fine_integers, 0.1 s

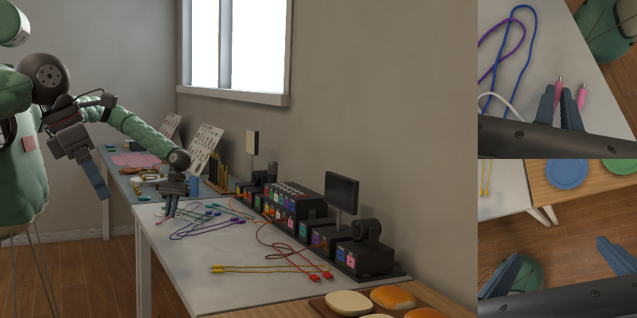R 394 -524 352, 41 8 -91, 20 -98 0, 110. L 541 318 45, -19 -38 -91, -88 47 -1, 11. Base. Camera 498 -1392 549, 17 97 -17, 99 -17 2
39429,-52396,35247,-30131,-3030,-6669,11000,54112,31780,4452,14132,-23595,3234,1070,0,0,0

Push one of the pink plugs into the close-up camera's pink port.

39379,-52405,35249,-30128,-3028,-6660,11000,56289,28751,6959,15608,-22777,3555,0,-10,0,-2
